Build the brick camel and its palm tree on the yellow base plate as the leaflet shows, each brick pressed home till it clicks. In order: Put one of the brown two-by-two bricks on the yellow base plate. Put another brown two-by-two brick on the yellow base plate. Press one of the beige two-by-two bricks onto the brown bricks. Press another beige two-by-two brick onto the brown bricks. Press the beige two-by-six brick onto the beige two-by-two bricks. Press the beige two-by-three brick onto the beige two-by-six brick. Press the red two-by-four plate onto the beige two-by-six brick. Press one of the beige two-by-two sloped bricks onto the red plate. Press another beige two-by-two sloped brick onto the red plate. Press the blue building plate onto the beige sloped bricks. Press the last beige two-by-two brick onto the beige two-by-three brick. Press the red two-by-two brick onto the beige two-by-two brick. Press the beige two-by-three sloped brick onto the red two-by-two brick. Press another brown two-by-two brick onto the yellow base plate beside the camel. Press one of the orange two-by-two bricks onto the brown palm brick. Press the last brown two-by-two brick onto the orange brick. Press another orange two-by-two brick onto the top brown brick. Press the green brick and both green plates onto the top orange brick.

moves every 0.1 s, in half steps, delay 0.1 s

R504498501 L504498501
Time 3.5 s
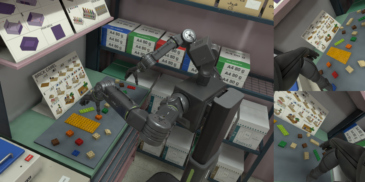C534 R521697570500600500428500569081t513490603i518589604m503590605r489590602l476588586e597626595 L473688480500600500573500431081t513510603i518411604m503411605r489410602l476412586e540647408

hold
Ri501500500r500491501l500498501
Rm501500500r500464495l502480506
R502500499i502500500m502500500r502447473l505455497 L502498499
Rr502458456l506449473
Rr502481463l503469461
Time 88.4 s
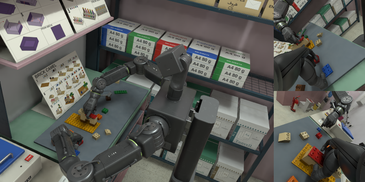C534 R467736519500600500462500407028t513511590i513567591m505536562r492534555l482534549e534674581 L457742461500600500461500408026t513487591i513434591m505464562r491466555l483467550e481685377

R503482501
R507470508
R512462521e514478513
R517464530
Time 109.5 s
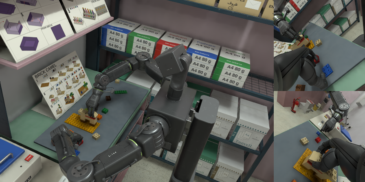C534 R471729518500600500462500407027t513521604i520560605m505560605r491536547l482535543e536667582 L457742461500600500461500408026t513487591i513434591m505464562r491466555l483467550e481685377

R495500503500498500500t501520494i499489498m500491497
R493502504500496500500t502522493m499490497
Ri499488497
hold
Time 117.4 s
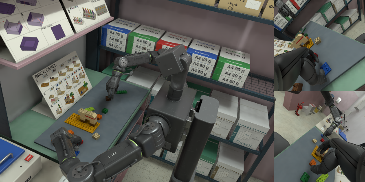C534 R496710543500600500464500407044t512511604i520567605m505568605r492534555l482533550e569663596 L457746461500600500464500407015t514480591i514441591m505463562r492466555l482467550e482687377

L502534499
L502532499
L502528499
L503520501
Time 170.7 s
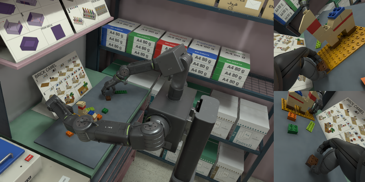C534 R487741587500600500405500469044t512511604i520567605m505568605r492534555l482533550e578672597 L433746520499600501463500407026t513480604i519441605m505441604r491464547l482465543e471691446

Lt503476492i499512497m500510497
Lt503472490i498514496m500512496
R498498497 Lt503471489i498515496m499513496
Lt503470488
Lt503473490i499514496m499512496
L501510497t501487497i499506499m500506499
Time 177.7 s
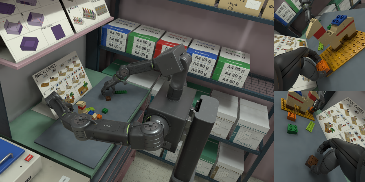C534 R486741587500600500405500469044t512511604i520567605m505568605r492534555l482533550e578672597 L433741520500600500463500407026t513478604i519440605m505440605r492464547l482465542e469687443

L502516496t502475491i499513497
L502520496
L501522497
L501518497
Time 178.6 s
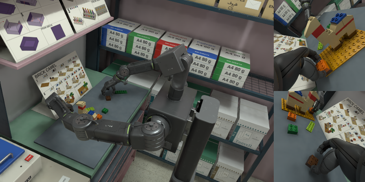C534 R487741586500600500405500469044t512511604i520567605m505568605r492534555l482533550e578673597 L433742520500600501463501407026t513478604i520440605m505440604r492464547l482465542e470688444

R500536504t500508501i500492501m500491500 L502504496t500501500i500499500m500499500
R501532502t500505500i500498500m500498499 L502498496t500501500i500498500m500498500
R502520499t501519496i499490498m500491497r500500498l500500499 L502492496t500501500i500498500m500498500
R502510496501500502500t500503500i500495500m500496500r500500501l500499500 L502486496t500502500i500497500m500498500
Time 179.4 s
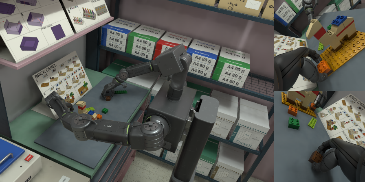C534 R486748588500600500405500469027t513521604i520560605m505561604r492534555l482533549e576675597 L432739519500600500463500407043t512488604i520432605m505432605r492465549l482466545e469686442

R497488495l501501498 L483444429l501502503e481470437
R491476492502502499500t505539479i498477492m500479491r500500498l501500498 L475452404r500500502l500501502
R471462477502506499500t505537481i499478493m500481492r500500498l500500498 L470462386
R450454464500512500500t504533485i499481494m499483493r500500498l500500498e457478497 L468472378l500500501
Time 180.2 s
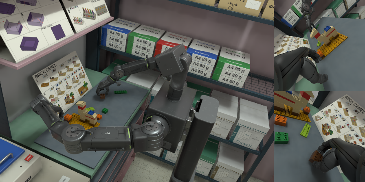C534 R473738578501600500402501479026t513522604i520560605m505560605r492533549l482533544e563669595 L423727488499600501463500407044t512489604i520433605m505433605r492466555l482468549e466680414

R407444417501526502500t502518495i499490498m500491498r500501499e402470466 L484514431
R412446414501528502500t501517495i499491498m500492498r500501499l500501499 L491520457
R415448411501528502500t501516496 L497516479
R420448408501528502500t502517495
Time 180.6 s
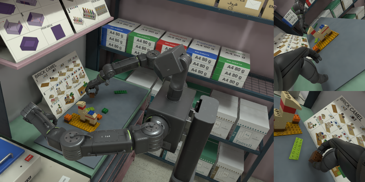C534 R459730566500600500400501492027t512521604i520560605m506560605r492535548l482534543e551665591 L420729477500600501463501407044t512489604i520433605m505433605r492466555l482468549e466680410

R424448403501528502500t502521493i499489497m499490496r499501499 L502502499498500501500
R428450398499530503500t503523492i499488497m499489496e405472430
R434452392499532503500t503527490i499486496m499487495e407474422
R440456387501532502500t503529489i499485496m500486495e411474412 L503498498
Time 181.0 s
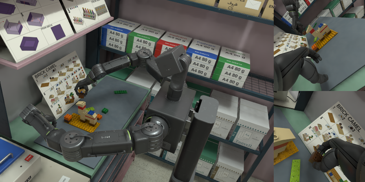C534 R444720548500600500401500512026t513521604i520560605m505560605r491536547l482535543e532660578 L420730476500600500463500407044t512489604i520433605m505433605r492466555l482468549e467680409

R447462383500532500500e412480403
R454474383500532500500t503528489m500487495e419488399
R466508395501528502500t503525491i498487497m499488496e434504409
R478546416501522502500t503523492i498489497m499489496
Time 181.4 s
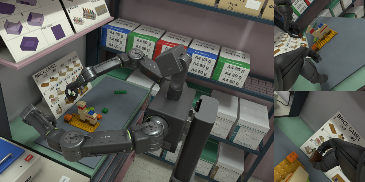C534 R435715531501600500404501528026t512521604i520559605m506560605r491536547l482535543e521657566 L420730476500600500463500407044t512489604i520433605m505433605r492466555l482468549e467680409

R491576448t502521494m499490497
R499590478t502519494i499490497m499491497
R502584495t502518495i499491498
R504568500t502518495m500492497
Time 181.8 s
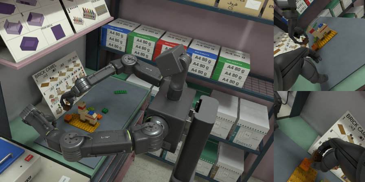C534 R432725520501600500407500537026t513521604i520560605m505560605r491536547l482535543e514662556 L420730475500600500463500407044t512489604i520433605m505433605r492466555l482468549e467680409

R504542500t502521494i499490498m500491497e496520493
R504520500t502523492i499489497m500490496
Rt502524492i499488497m499489496
hold
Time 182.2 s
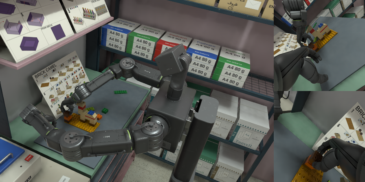C534 R432735520500600500407500537026t513521604i520560605m505560605r491536547l482535543e513667554 L420730476500600500463500407044t512489604i520433605m505433605r492466555l482468549e467680409

Rt503525491i498487497
hold
hold
R504498502
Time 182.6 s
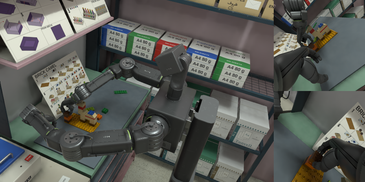C534 R432735520500600500407500537026t513521604i519560605m505560605r491536547l482535543e513667554 L420730476500600500463500407044t512489604i520433605m505433605r492466555l482468549e467680409

R505498504t502523492 L505498504
hold
R505500504t501522493i499488497
hold
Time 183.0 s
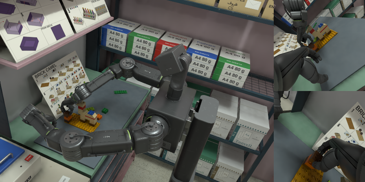C534 R433735520500600500407500537026t513521604i519560605m505560605r491536547l482535543e513667555 L420730476500600500463500407044t512489604i520433605m505433605r492466555l482468549e467680410

Rt501521493m500490497
hold
hold
Rt501520494i500489497
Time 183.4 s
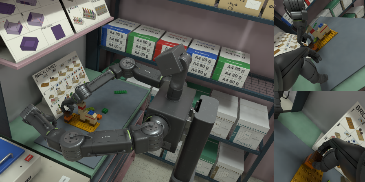C534 R433735520500600500407500537026t513521604i519560605m505560605r491536547l482535543e513667555 L420730476500600500463500407044t512489604i520433605m505433605r492466555l482468549e467680410

R505500502500498500500
hold
R505502502
R505504502
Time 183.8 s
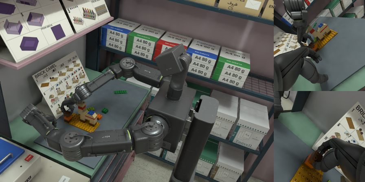C534 R433735520500600500407500537026t512521604i520559605m505560605r491536547l482535543e513667555 L420730476500600500463500407044t512489604i520433605m505433605r492466555l482468549e467680410

R504508500
R503510501
R503514501
R503518501t502522492
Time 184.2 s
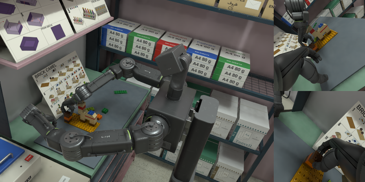C534 R433736520500600500407500536026t513521604i520559605m505560605r491536547l482535543e513668555 L420730476500600500463500407044t512489604i520433605m505433605r492466555l482468549e467680410

R503522501t502523492i498488497m500490496 L503498501
Rt502526491i498487497m500489496
Rt503531488i498484496m500486495
Rt504535485i499482495m500484494
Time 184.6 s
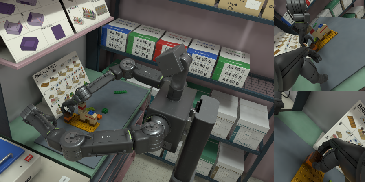C534 R433737520500600500407500537026t513521604i519559605m505559604r491536547l482535543e513669555 L420730476499600500463500407044t512489604i520433605m505433605r492466555l482468549e467680410

hold
Rt504533485m499485494
Rt503531487i498484495m499486495
R503512501t501517495i499492498m500493498
R503508501t500500501i500499500m501500500
R503504501t500499500i500501500m500501500
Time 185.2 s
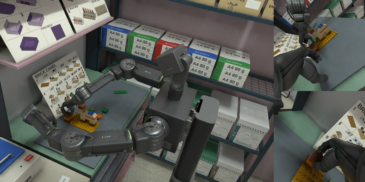C534 R433737520500600500407500537026t513521604i520559605m506559604r491536547l482535543e513669555 L420730476499600500463500407044t512489604i520433605m505433605r492466555l482468549e466680410

R503498501t500499500i500502500m500501500
R504490500t500499499i500502500m500502500
R504486500t500499499i500503500m500503500
R504478500t500492500i500506500m500507501r500500502l500500502
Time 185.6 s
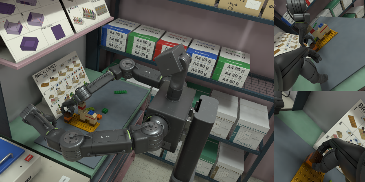C534 R433737520500600500407500536032t513518604i520562605m506562604r491536547l482535543e513669555 L420730476500600500463500407044t512489604i520433605m505433605r492466555l482468549e467680409

R503464501t500493500r500499503l500499503
R503440501m499503500r500498504l500498505
R503412501t500499500m499501500r500499505l500499503e507454505
R514392504r500500503l500500503e513440511
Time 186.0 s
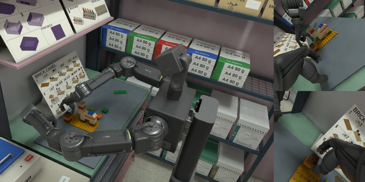C534 R433730520500600500407500536044t513511604i520567605m505567605r491534551l482533547e514666556 L420730476500600500463500407044t512489604i520433605m505433605r492466555l482468549e467680409

R533382509500504500500r500501503e525432523
R561398518500508500500r500500502e540436542
R595428529500514500500l501500501e553444557
R621466539500516500500e565440562
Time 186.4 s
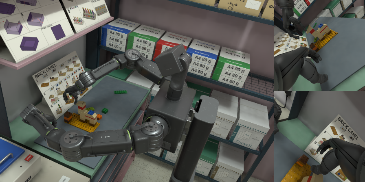C534 R439712522499600500408499539044t513511604i520567605m505568605r491534555l481533549e518655560 L420730476500600500463500407044t512489604i520433605m505433605r492466555l482468549e467680409

R633494544499518498500e571438556
R636518545499518498500r500500501l500500501e570446550
R635536543498520497500e564472549
R623560538498518497500e549502546
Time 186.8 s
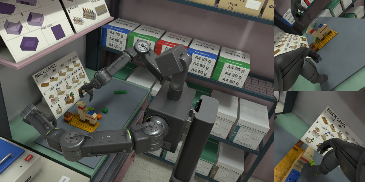C534 R460711529498600500412498548044t513511604i520567605m505568605r491534555l482533550e529645570 L420730476500600500463500407044t512489604i520433605m505433605r492466555l482468549e467680409

R601584532501514497500
R572604521501510497500
R541616511
R520608503e475560500
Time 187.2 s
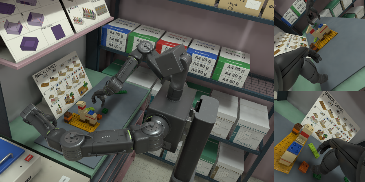C534 R476726535499600500416499555044t513511604i520567605m505568605r491534556l482533550e536647578 L420730476500600500463500407044t512489604i520433605m505433605r492466555l482468549e467680410

R509590500
R504560500
R504532500
hold
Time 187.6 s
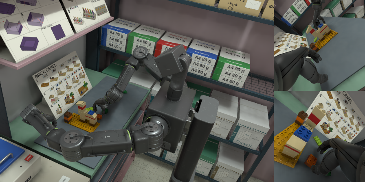C534 R477740535500600500417500555044t513511604i520567605m505568605r491534556l482533550e532658577 L420730476500600500463500407044t512489604i520433605m505433605r492466555l482468549e467680409

hold
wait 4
R502500499
R499500498
hold
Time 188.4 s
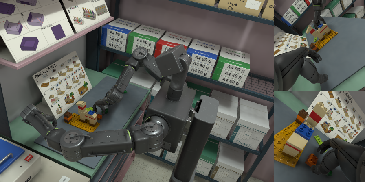C534 R477741535500600500417500555044t513511604i520567605m505568605r491534556l482533550e531658577 L420730476500600500463500407044t512489604i520433605m505433605r492466555l482468549e467680409

R502498499
hold
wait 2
R501514502
R500530504t500503500i500497500m500498500
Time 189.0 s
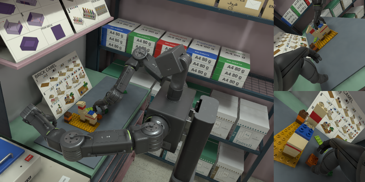C534 R477741535500600500417500555044t513511604i520567605m505568605r491534556l482533550e531658577 L420730476500600500463500407044t512489604i520433605m505433605r492466555l482468549e467680409

R502536503t500508500i500492500m500492500
R503532501t500504500i500498500m500498500
R503522501t501518497i499492499m500492498r500500498l501500499
Rt500502500i500497500m500497500r500499500l500499500
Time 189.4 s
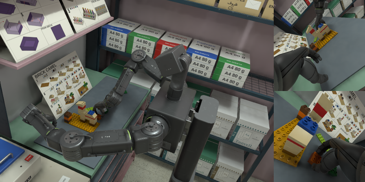C534 R477747535500600500417500555033t513517604i520563605m505563605r491534556l482533550e530662577 L420730476500600500463500407044t512489604i520433605m505433605r492466555l482468549e467680409

R503506501t500497501i500499501m500499501
Rt501513497i499493499m500494499r500500499l500500499
R502504499t503531489i498485496m500486495r500500497l501500498
R502498499t505540479i498479492m499481491
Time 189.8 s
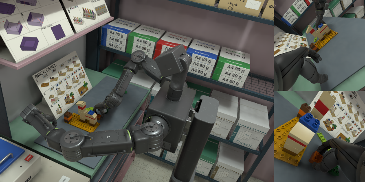C534 R477748535500600500417500555027t513521604i519560605m505560605r491534554l482533549e530663577 L420730476500600500463500407044t512489604i520433605m505433605r492466555l482468549e467680409

R502480499t505539480i498480493r500500498l501500498e503484501
R503458501t505539479i498478492m499479491r500500498l501500498e508468502
R503428501t505537481m500480492r500500498e516450505
R503404501t504533485i499481495m501483494r500500498l500500498e525438507
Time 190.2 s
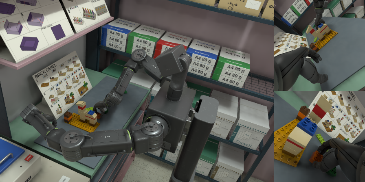C534 R477742535500600500417500555025t513522604i519560605m504560604r492533552l483533546e531659577 L420730476500600500463500407044t512489604i520433605m505433605r492466555l482468549e466680409

R500384500t503529488i499484495m501485495r500500498e532428507
R493374504t502524491i499487496m500488496r500500498l500500498e535428505
R467382514500496500500t501519494i498490497m499490497r500501498l500501498e531438503
R437400527499492498500t501515496i499492498m499492498e518456495
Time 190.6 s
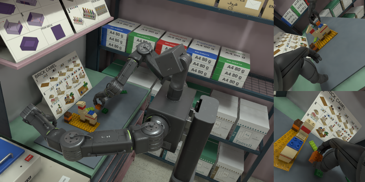C534 R475722536499600500416499555026t512521604i520560605m505560605r492533549l482533544e537647578 L420730476500600500463500407044t512489604i520433605m505433605r492466555l482468549e467680409

R407422530500490500500t501514497m500492498r500501499e496474484
R387442523500488500500t501515496r500501499l500501499e473488472
R377458503501486502500t502518495i499491498m500491497
R375472479499484503500t502522493i499489498m499490497r500501499
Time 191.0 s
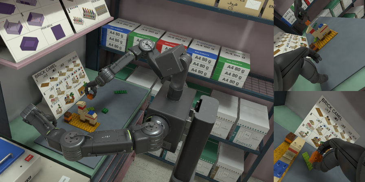C534 R460712540501600500414501550027t512520604i520560605m505560605r492535548l482534543e536644576 L420730476499600500463500407044t512489604i520433605m505433605r492466555l482468549e467680410

R385488451499484503500t503526491i498487497m499487496l500501500
R396504426499484503500t503528489i498486496m499486495r500501499
R414528409501486502500t503527490m500487495e420536412
R432550405501488502500t503525491i499487497m500488496e430540413
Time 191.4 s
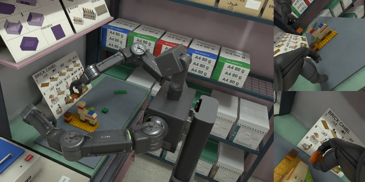C534 R440710531501600500409501542026t512521604i519559605m505560605r492536547l482535543e525646566 L420730476499600500463500407044t512489604i520433605m505433605r492466555l482468549e467680409

R459574429
R481590458499496503500t502522493i499489497m500490496
R496586484t502519494i499490497m500491497
R502570496t501517495i499491498m500492497
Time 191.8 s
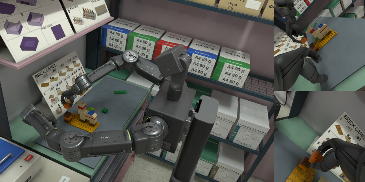C534 R433722520501600500408501538026t513521604i520559605m505560605r492536547l482535543e515654554 L420730476500600500463500407044t512489604i520433605m505433605r492466555l482468549e467680409

R504542500t501515495i499492498
R504520500
Rt502518495i499491498m499491497
Rt503527491i499487497m499488496
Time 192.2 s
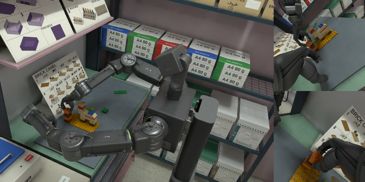C534 R433729520500600500407500538027t513520604i520559605m506560605r492536547l482535543e513659553 L420730476500600500463500407044t512489604i520433605m505433605r492466555l482468549e467680409

R503500501t504533486i498483495m499484494
hold
R503500501t503531487
R504502502t503529488i499484495m500485494
